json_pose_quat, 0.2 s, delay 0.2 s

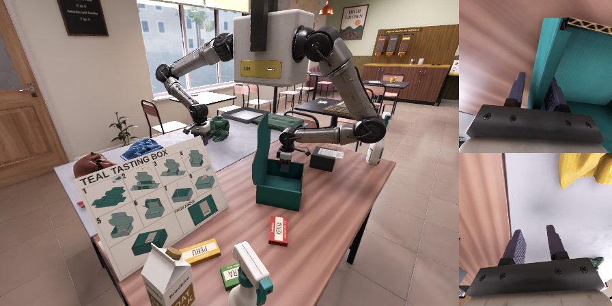R 212 -277 161, 0 0 -100, 21 -98 0, 40. L 29 137 56, 0 0 -100, 94 33 0, 36. Base. Camera 940 521 613, -69 -57 -44, -63 78 -3
{"right": {"position": [0.212, -0.277, 0.161], "rotation": [0.002, 0.995, 0.104, 0.000], "gripper": 0.040}, "left": {"position": [0.029, 0.137, 0.056], "rotation": [0.000, 0.578, 0.816, -0.001], "gripper": 0.036}, "base": [0.000, 0.000, 0.000]}

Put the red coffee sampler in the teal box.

{"left": {"position": [0.029, 0.138, 0.098]}}
